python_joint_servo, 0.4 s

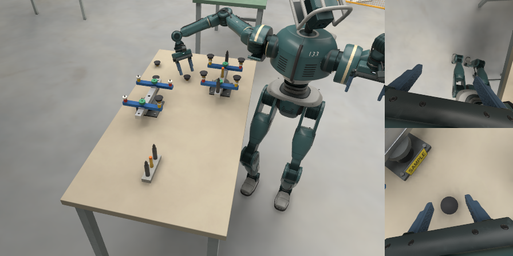R joints 83 128 -104 84 125 -83 64, 106 -611 64, 23 44 -87, 89 -45 0, 68. L joints 3 123 30 120 -45 97 -139, 289 300 344, 0 0 -100, 0 -100 0, 110. Torso joints 406. Base. Camera 1501 198 1065, -65 -36 -67, -49 87 1
right.servo_j([1.447, 2.237, -1.808, 1.464, 2.184, -1.446, 1.122])
right.gripper.move(0.068)
left.servo_j([0.059, 2.147, 0.515, 2.094, -0.783, 1.701, -2.424])
left.gripper.move(0.110)
torso.move(0.406)
base.move(0.000, 0.000, 0.000)

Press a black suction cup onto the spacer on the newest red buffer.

right.servo_j([1.490, 2.208, -1.930, 1.434, 2.181, -1.372, 1.077])
